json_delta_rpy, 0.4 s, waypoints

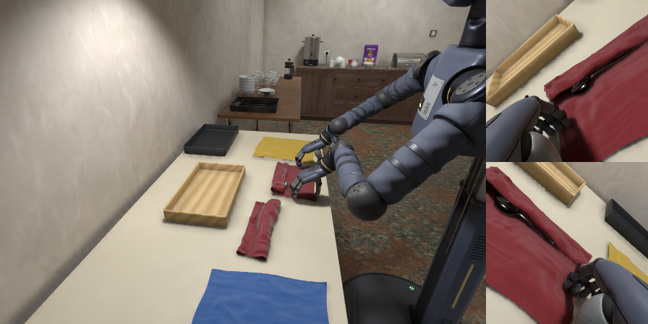R 460 -223 815, 1 0 -100, 99 13 1, 59, tips 15 9 124, 21 83 125, 4 83 125, -13 84 122, -27 86 109. L 443 12 815, 1 0 -100, -99 -13 -1, 59, tips 15 -9 125, 21 -83 125, 4 -84 125, -12 -84 122, -27 -86 109. Base. Camera 375 970 1409, 29 -85 -44, -95 -32 -1

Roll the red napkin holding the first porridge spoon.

{"right": {"position": {"x": 1.1, "y": -0.3, "z": -3.1}, "rotation": {"roll": 0.0, "pitch": -0.1, "yaw": 0.0}, "thumb": {"thumb_x": 0.1, "thumb_y": 0.0, "thumb_z": 0.0}, "index": {"index_x": 0.0, "index_y": 0.2, "index_z": 0.0}, "middle": {"middle_x": -1.0, "middle_y": 0.8, "middle_z": 0.9}, "ring": {"ring_x": 0.0, "ring_y": 0.2, "ring_z": 0.0}, "little": {"little_x": -0.5, "little_y": -0.6, "little_z": 0.2}}, "left": {"position": {"x": 0.1, "y": -0.1, "z": -3.1}, "grip": 0.61, "thumb": {"thumb_x": -0.1, "thumb_y": -1.0, "thumb_z": -1.1}, "index": {"index_x": 0.0, "index_y": -0.2, "index_z": 0.0}, "middle": {"middle_x": 0.0, "middle_y": -0.3, "middle_z": 0.1}, "ring": {"ring_x": 0.0, "ring_y": -0.2, "ring_z": 0.0}, "little": {"little_x": 0.1, "little_y": 0.0, "little_z": 0.0}}}
